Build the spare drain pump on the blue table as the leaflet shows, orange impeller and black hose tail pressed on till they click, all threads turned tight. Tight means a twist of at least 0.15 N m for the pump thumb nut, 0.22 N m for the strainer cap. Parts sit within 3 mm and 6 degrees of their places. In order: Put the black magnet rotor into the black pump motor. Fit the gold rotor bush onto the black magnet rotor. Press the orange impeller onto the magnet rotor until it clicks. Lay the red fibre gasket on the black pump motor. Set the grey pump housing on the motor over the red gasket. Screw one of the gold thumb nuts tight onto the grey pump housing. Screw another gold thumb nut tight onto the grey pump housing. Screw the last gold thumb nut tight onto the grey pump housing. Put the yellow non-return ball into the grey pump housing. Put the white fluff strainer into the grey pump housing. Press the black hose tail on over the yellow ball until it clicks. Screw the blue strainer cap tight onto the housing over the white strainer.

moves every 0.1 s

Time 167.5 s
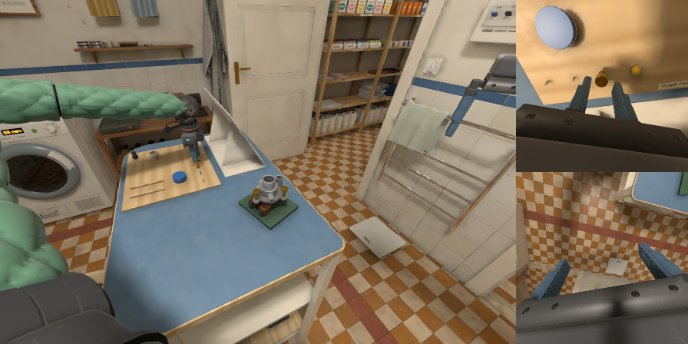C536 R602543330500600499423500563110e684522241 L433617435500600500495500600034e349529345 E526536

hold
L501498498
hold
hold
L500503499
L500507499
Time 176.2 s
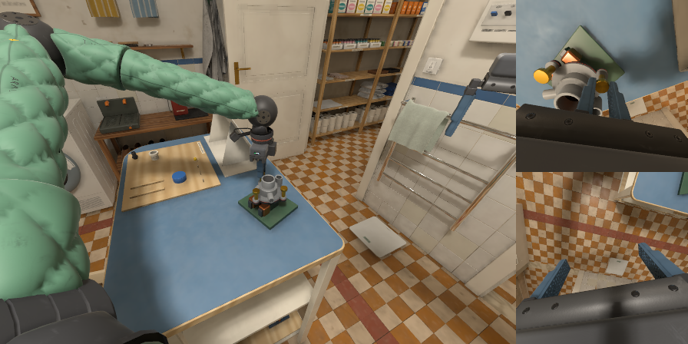C536 R601543330500600500423500563110e683522241 L502605391500600500535500594020e384509367 E526536

L501500499500555500500
L501500499500555500500e503510506
L500500499500556500500
L500500499500556500500e502512506
L500500498500556500500
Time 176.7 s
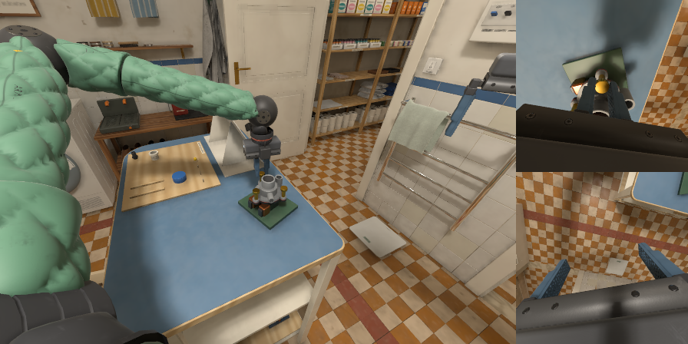C536 R601543330500600500423500563110e683522241 L502605392500600500597500526020e383514368 E526536

L500500498500555500500e505511506
L500500498500555500500
L500500498500554500500
L500500498500551500500e511486501
L500500499500543500510e518470498
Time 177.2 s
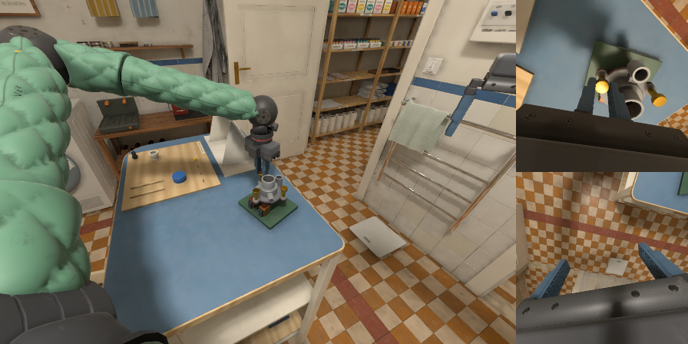C536 R601542330500600500423500563110e683522241 L502605391501600500574499432020e383514368 E526536

L500500499500527501507e517475499
L500500499500509501500
hold
hold
hold
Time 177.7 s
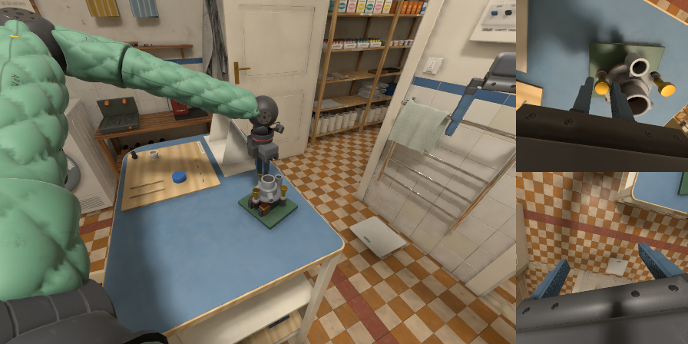C536 R601542330500600499423500563110e683522241 L502605391500600500555500417027e386507367 E526536

hold
hold
hold
L500499499500485500500
L500499499500469500500
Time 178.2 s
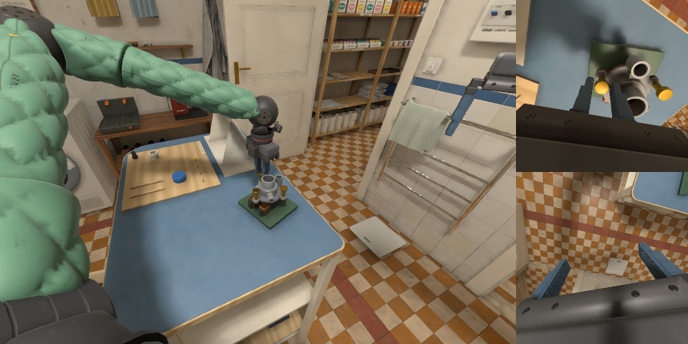C536 R601542330500600500423500563110e683522241 L502605391500600500567500426027e386507367 E526536

L500498499500456500500
L500498499500449500500e508491501
L500498498500447500500
L499499498500446500500
L500498499501445500500e511490501
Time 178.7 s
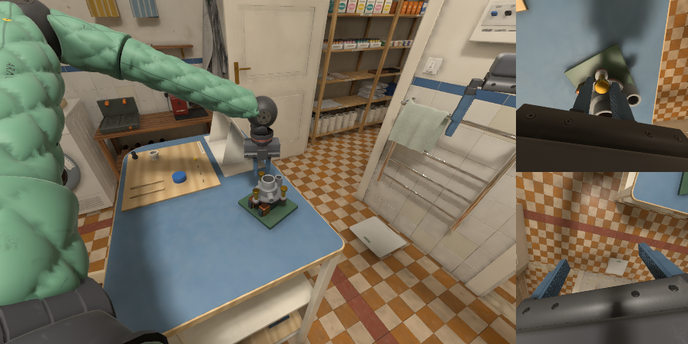C536 R601543330500600500423500563110e683522241 L502605391501600500599499516027e388501365 E526536

L500498499501445500500
L500499499500446500500
L500498499500445500500
L499498499500444500500
L499498499500444500500
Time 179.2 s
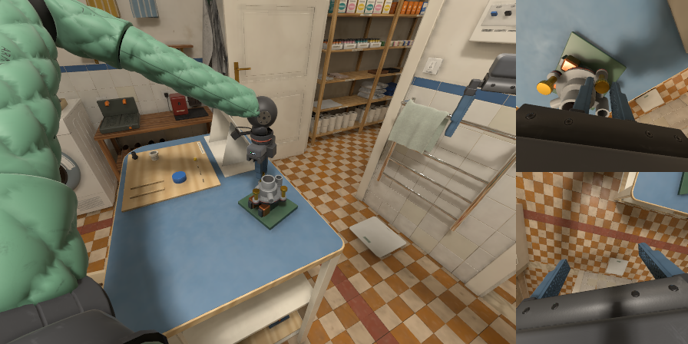C536 R601543330500600500423500563110e683522241 L502605391501600500536499593027e392493363 E526536

L500498499500445500500
L500498499500445500500
L500498499500444500500
L499498499500444500500
L499498499500443500500
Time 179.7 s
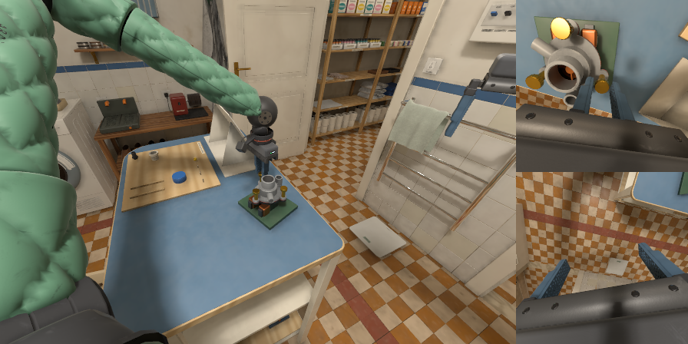C536 R601543330500600500423500563110e683522241 L502605391500600500435500576027e400481359 E526536

L500498499500443500500
L500498499500443500500
L499498499500442500500
L499499499500443500500
L499499500500444500500e519491498
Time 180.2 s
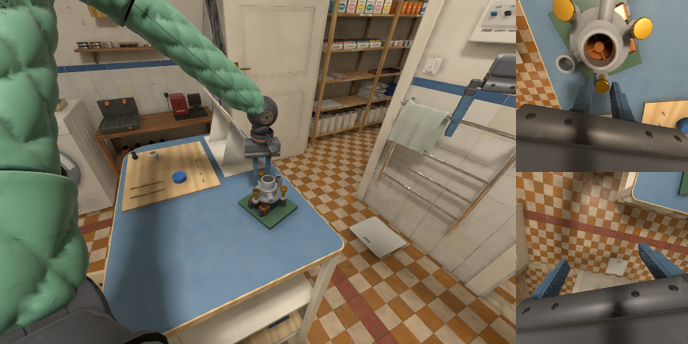C536 R601543330500600500423500563110e683522241 L502605391500600500402500479027e413468354 E526536

L499498499500446500500e506503504
L499498499501445500500e503505506
L499499500501448500500e502507507
L499499499500455499500e493515511
L499499499500465499485e488520513
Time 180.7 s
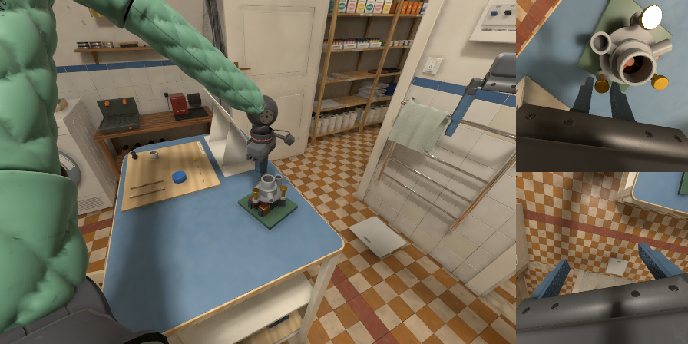C536 R601543330500600500423500563110e683522241 L502605391500600500460500408027e411469354 E526536

L499499499500482500500e494515511
L499499499500495500500
hold
hold
hold
L500499499500501500490
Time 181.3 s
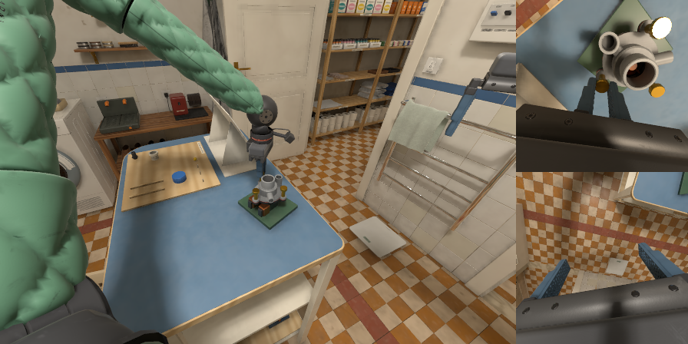C536 R601542330500600500423500563110e683522241 L502605391500600500469500405020e408471355 E526536

hold
hold
L500499499500510500500e488522514
L500499499500522500500e472542522
L499499499500535499500e471545521
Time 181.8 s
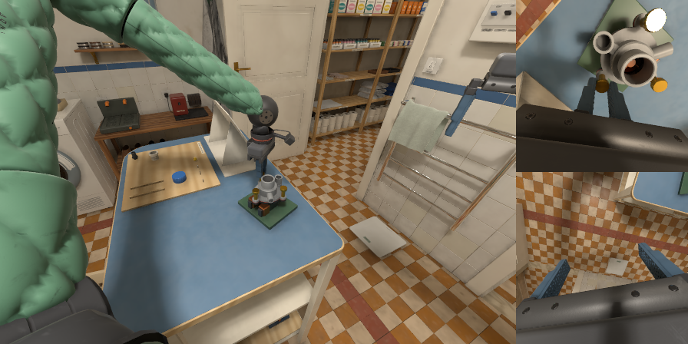C536 R601543330500600500423500563110e683522241 L502605391499600500454500411020e402479359 E526536

L500499499499545499500
L500499499499551499500e489527513
L501499499500554500500
L500499499500554500500e494523511
L500499499500555500500
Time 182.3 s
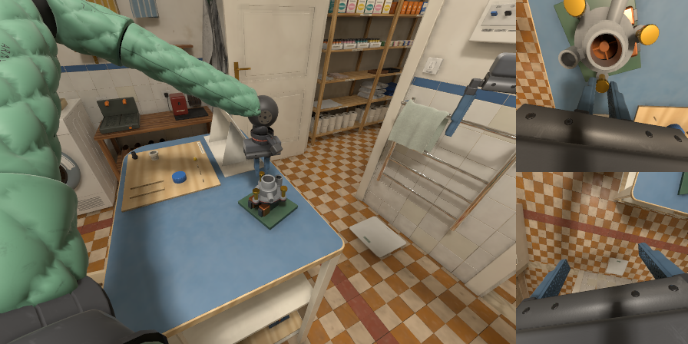C536 R601543330500600500423500563110e683522241 L502605391500600500403500475020e393492363 E526536

L500499499499554500500
L500499499499550500500e502510507
L500499499500552500500
L500499499500554500500
L500499499500553500500
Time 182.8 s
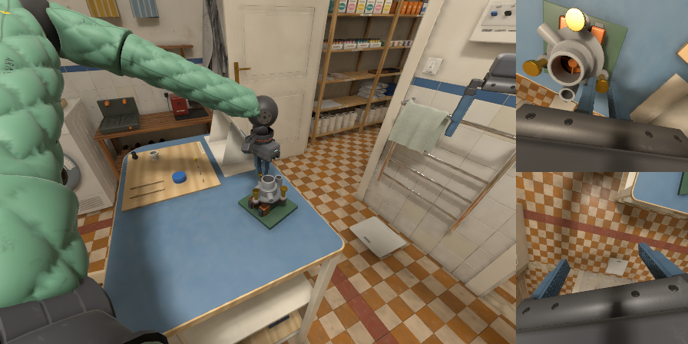C536 R601543330500600500423500563110e683522241 L502605391500600500436500577020e389499365 E526536

L500499499500554500500
L500499499500555500500e499517508
L500499499500555500500
L500499499500554500500
L500499499500556500500e500513506
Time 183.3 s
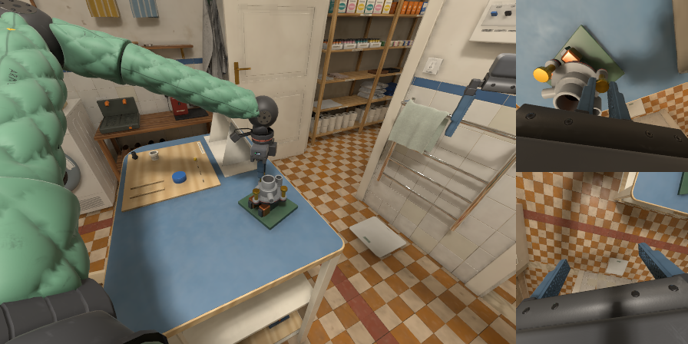C536 R601543330500600500423500563110e683522241 L502605391500600500533500594020e387505367 E526536

L500499499499554500500
L500499499499555500500e501513506
L500499499500555500500
L500499499500555500500e502512506
L500499499500554500500
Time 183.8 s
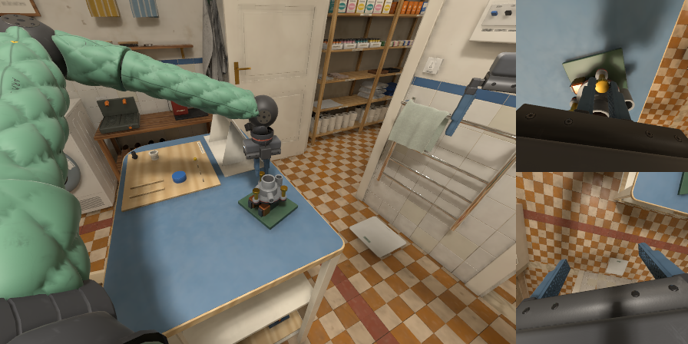C536 R601542330500600500423500563110e683522241 L502605391500600500596500529020e384511368 E526536

L500499499500554500500
L500499499500554500500e504511506
L501499499500554500500
L500499499500546500500e507500504
L500499499500535500510e512487501
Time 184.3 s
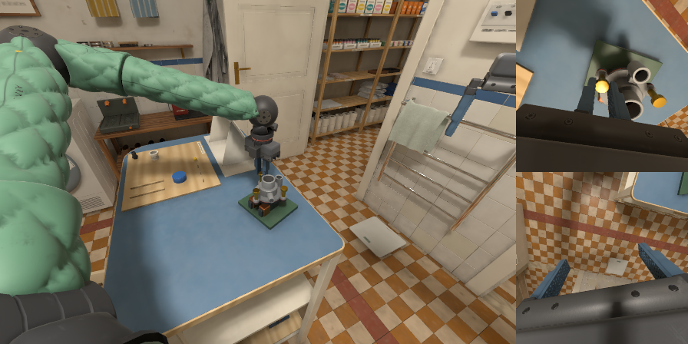C536 R601542330500600500423500563110e683522241 L502605391500600500575500434020e383514368 E526536

L500499499500521500508e512484500
hold
L500498498500501500500
hold
L500499499
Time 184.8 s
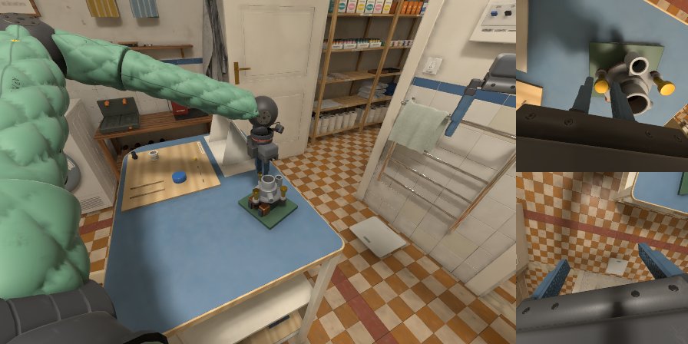C536 R601543330500600500423500563110e683522241 L502605391500600500555500417028e385509368 E526536

hold
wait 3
L500498499500498500500
L499498499500485500500
L499499499500470500500
L500499499500457500500
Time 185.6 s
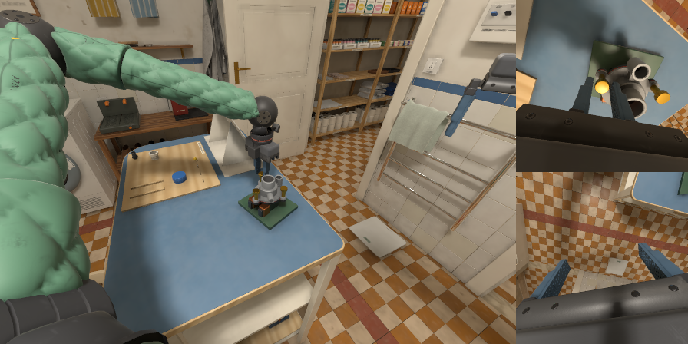C536 R601543330500600500423500563110e683522241 L502605391500600500568500427028e385508367 E526536

L500498499501450500500e510491501
L500498499501446500500
L500498499500445500500e509491501
L500498499500445500500
L500498499500445500500
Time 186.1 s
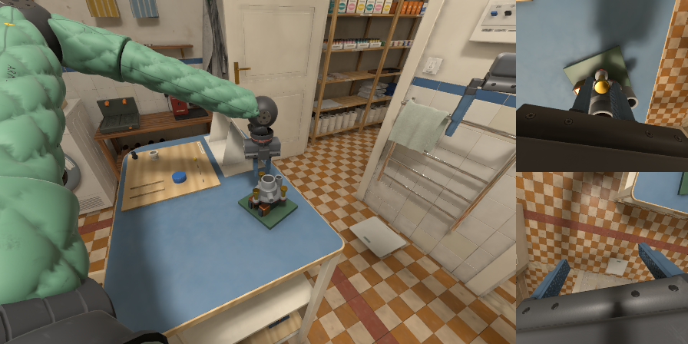C536 R601542330500600500423500563110e683522241 L502605391500600500599500515028e388502366 E526536

L499498499500445500500e512490501
L499499498500445500500
L500499498500446500500
L500498499500446500500
L500498500500445500500e515488500
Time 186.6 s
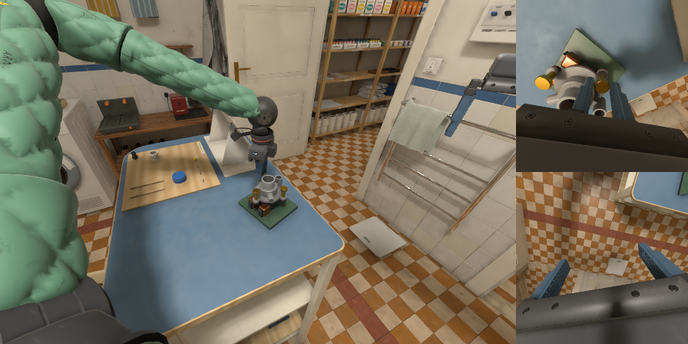C536 R601543330500600500423500563110e683522241 L502605391500600500536500593028e392494364 E526536

L499498499500445500500
L499498499500445500500
L500498499500444500500
L500499499500444500500
L500498499500444500500
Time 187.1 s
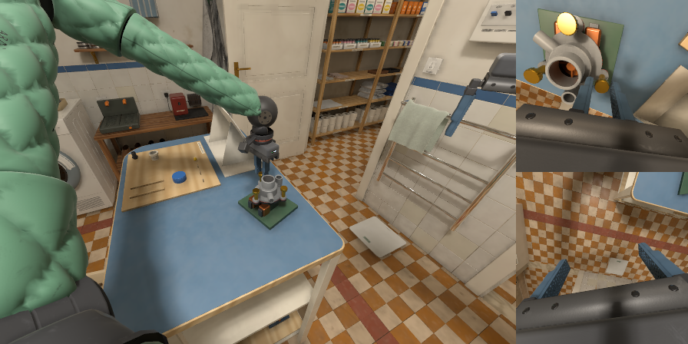C536 R601543330500600500423500563110e683522241 L502605391500600500429500570028e399483360 E526536

L499498499500444500500
L499498499500443500500
L500498499500443500500
L500498499500444500500
L499498499501446500500e526484495
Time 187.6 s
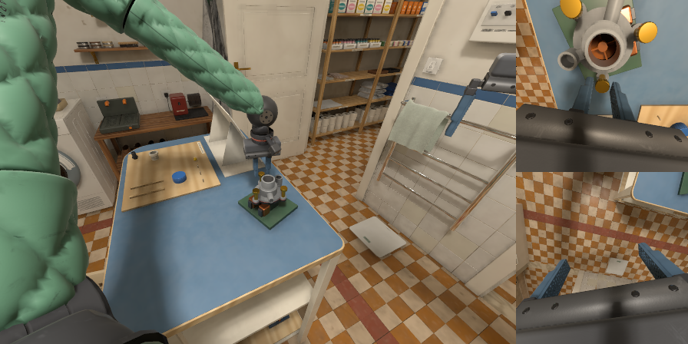C536 R601543330500600500423500563110e683522241 L502605391500600500405500470028e411470355 E526536

L499499499501446500500e516494500
L499499499500447500500e506504505
L499499499500453500500e495514511
L499499500500465500484e488520514
L498499500500480499500
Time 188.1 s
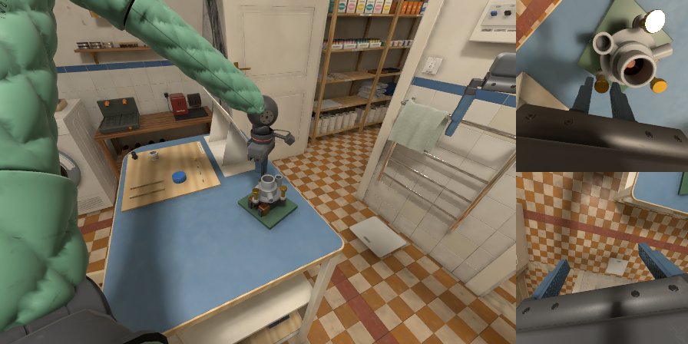C536 R601543330500600500423500563110e683522241 L502605391500600500464500407026e410471355 E526536

L499499499
hold
hold
hold
L499499499500502500500e501509508
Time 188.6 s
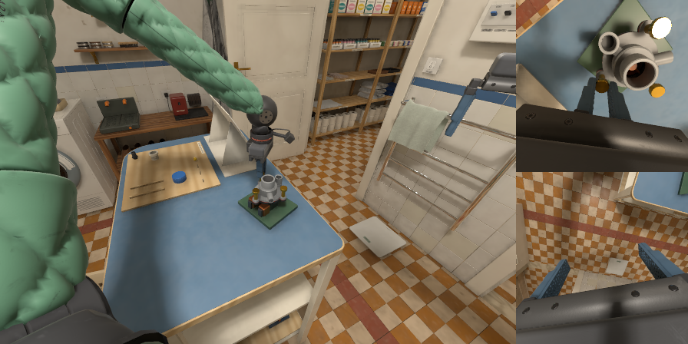C536 R601543330500600500423500563110e683522241 L502605391500600500469500405020e409471355 E526536

L500499499500511500500e488523514
L500499499500522500500e475540521
L499499499500535500500e473545522
L500499499500545499500
L500499499500550499500
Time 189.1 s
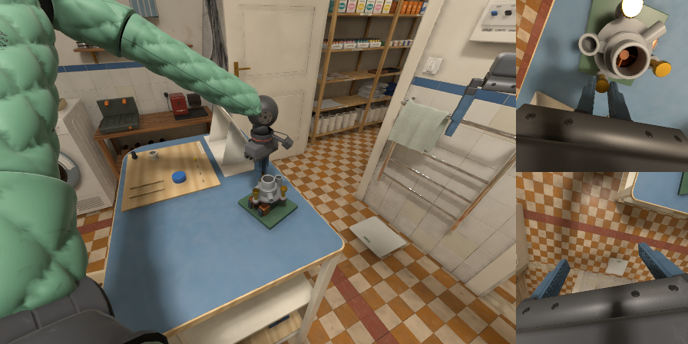C536 R601543330500600500423500563110e683522241 L502605391500600500427500432020e397486361 E526536

L500499499500553500500e493524512
L500499499500555500500
L500499499500555500500
L500499499499552500500
L500499499499550500500e502511507
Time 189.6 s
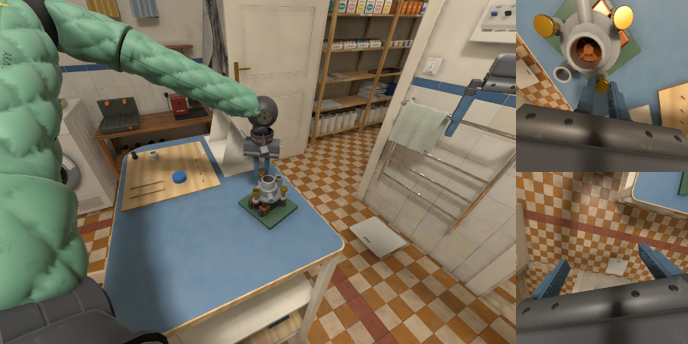C536 R601543330500600500423500563110e683522241 L502605391500600500403500526020e391496364 E526536

L500499499500552500500
L500499499500553500500
L500499499500553500500
L500499499500555500500
L500499499500554500500e499517508
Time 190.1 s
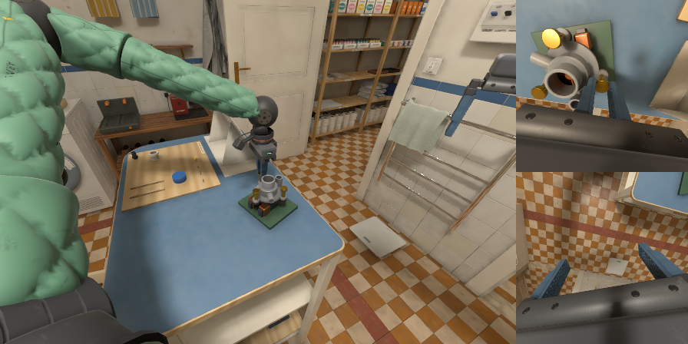C536 R601543330500600500423500563110e683522241 L502605391500600500461500592020e388501366 E526536

L500499499500555500500
L500499498500555500500
L500499498500555500500e501514506
L500499498499555500500
L500500498499555500500
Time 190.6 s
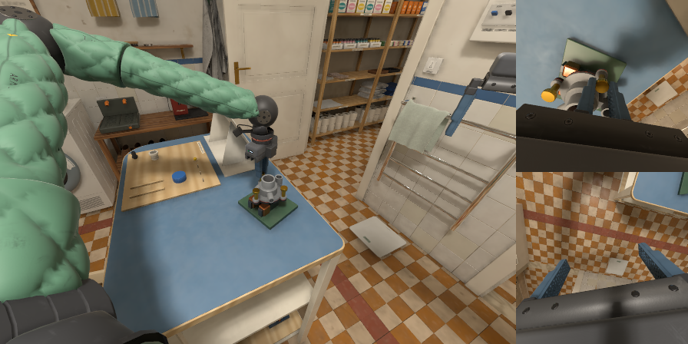C536 R601542330500600499423500563110e683522241 L502605391500600500568500573020e385507367 E526536

L501500498500555500500e502512507
L501500498500555500500
L500500498499555500500
L500500498499554500500e503512506
L500500498500554500500
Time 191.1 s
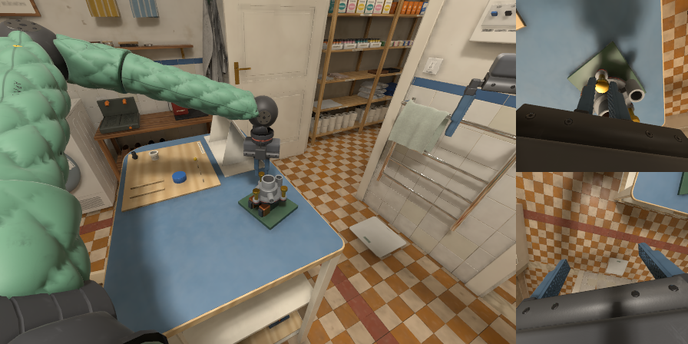C536 R601543330500600500423500563110e683522241 L502605391500600500597500478020e384513368 E526536

L500500498500554500500e503509505
L500500498500547500500e507501504
L500500498500534500510e512487501
L500500498500520500507e513483500
L500500498500508500500
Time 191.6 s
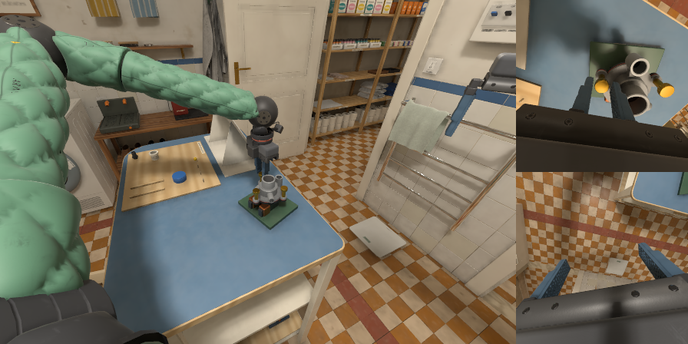C536 R601542330500600500423500563110e683522241 L502605391500600500556500417030e385509368 E526536

L501498499
hold
hold
hold
hold
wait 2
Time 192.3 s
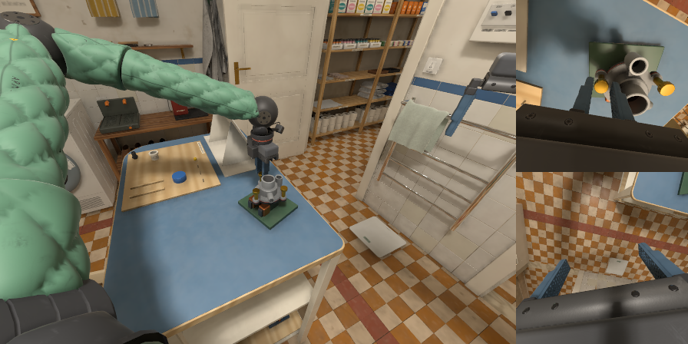C536 R601542330500600500423500563110e683522241 L502605391500600500555500417027e385509368 E526536

L500499499500485500500
L499499499500469500500
L499498499500458500500e508494502
L500498499500449500500
L500499499500446500500e511492502
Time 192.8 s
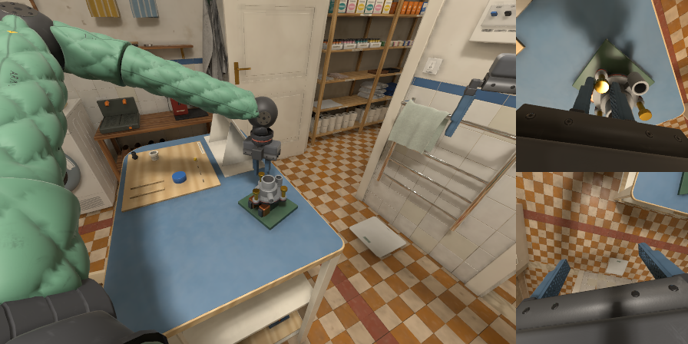C536 R601543330500600500423500563110e683522241 L502606391500600500593500463027e386506367 E526536

L500498499501445500500
L499498499500445501500
L500498499500446500500e512490501
L500498499501446500500
L499499499500445500500
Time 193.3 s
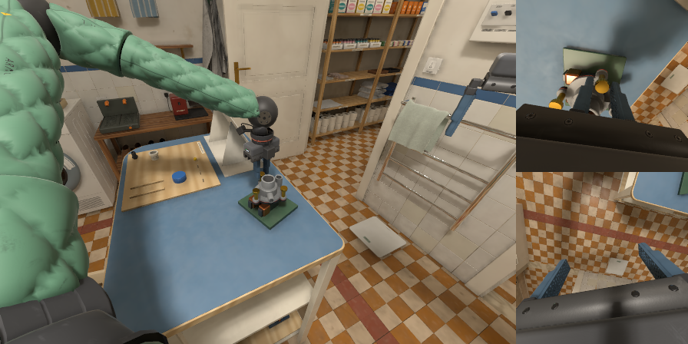C536 R601542330500600500423500563110e683522241 L502605391500600500571500570027e389498365 E526536

L500498499500446500500e513489501
L500498499500445500500
L500498499500444500500
L499499499500446500500
L500499499500445500500
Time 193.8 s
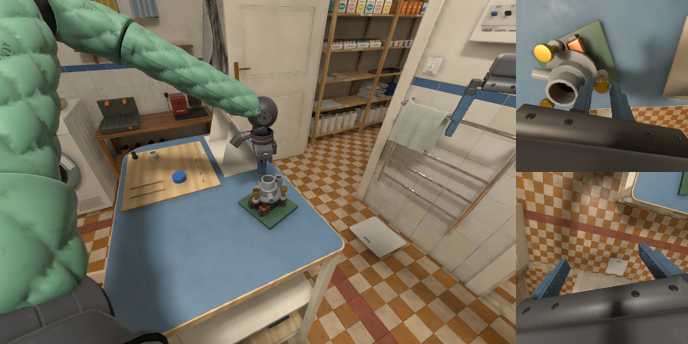C536 R601543330500600500423500563110e683522241 L502605391500600500485500599027e394490363 E526536

L500498499500445500500
L499498499500445500500
L499498499501443500500
L499498499501443500500
L500498499500442500500
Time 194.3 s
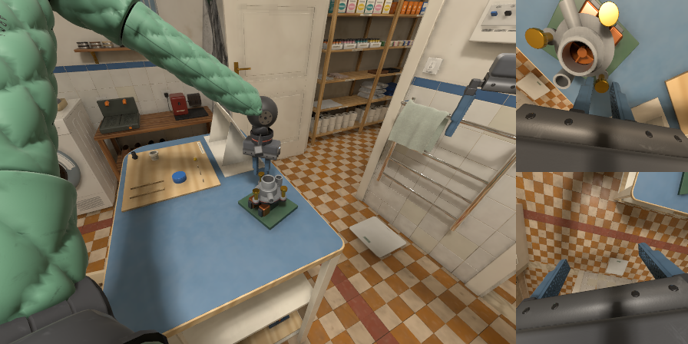C536 R601543330500600500423500563110e683522241 L502605391500600500406500534027e403478358 E526536

L500499499500443500500
L499499499500444500500
L499498499500445500500e524485495
L500498499501445500500e515495500
L499499499501447500500e505504505
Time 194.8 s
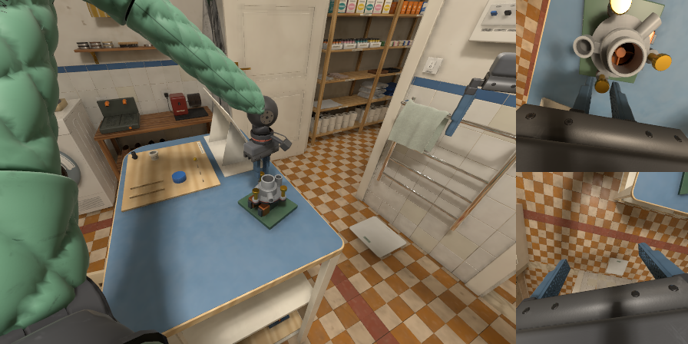C536 R601542330500600500423500563110e682522241 L502605391499600500432500427027e413467353 E526536

L499499499500454499500e494513511
L499499499500465499485e488520514
L498499500500481500500e493516511
hold
hold
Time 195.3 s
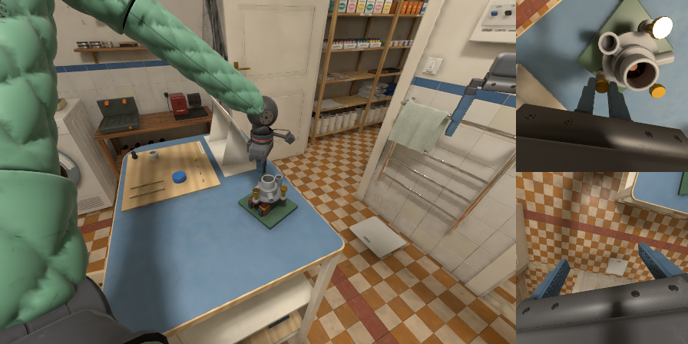C536 R601542330500600500423500563110e683522241 L502605391500600500469500405020e409472355 E526536

hold
hold
L499498499500502500490e502507507
L500499499500510500500e489521513
L500499499500522500500e475539520
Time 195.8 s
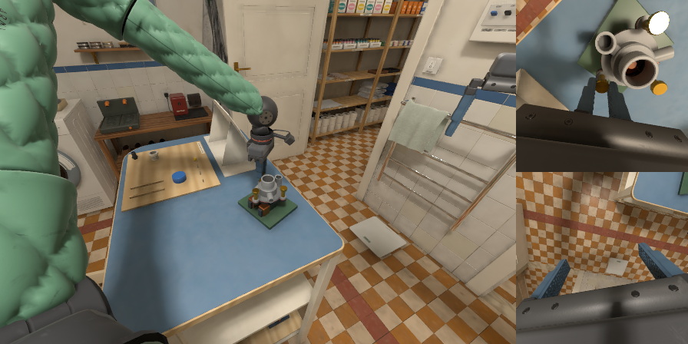C536 R601543330500600500423500563110e683522241 L502605391499600500459500409020e405475357 E526536

L499499499500535500500e473544521
L500499499500545499500
L500499499499550499500
L500499499499554500500e492525512
L500499499500554500500
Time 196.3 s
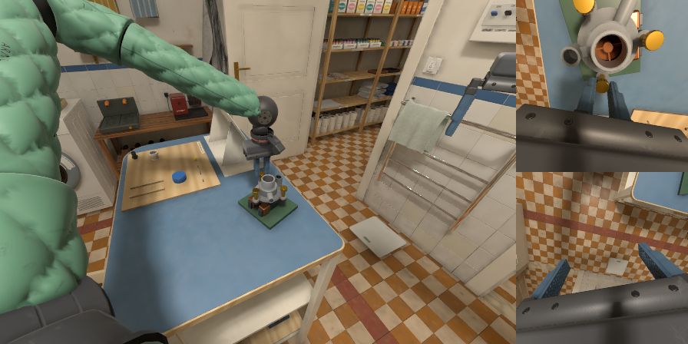C536 R601542330500600500423500563110e683522241 L502605391500600500406500466020e394491363 E526536

L500499499500555500500
L500499499499552500500
L500499499499551500500e502510507
L500499499500552500500
L500499499500554500500
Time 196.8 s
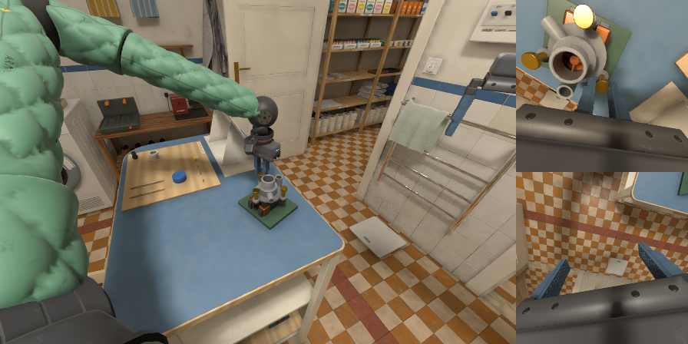C536 R601542330500600500423500563110e683522241 L502605391500600500421500561020e390497365 E526536

L500499499500555500500
L500499499500555500500e499516508
L500499499500555500500
L500499499500554500500
L500499498500554500500e501515507
